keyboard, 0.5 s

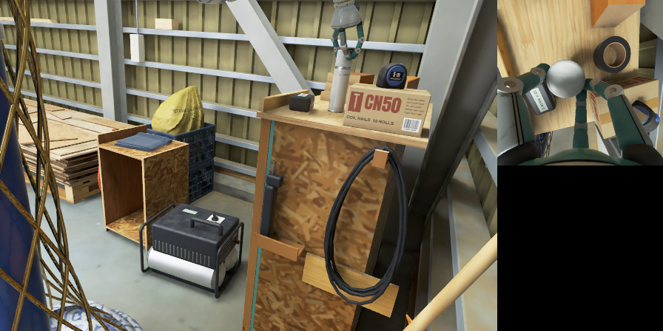R 329 -7 1097, 33 92 19, 42 3 -91, 35, tips 0 -57 147, 8 7 147, -7 6 147. Camera 1201, 3 34 94, 100 -8 0

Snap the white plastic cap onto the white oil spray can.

> f11 s1 x16 thumb 0 14 -4 index -6 -10 -6 middle 3 -9 -6
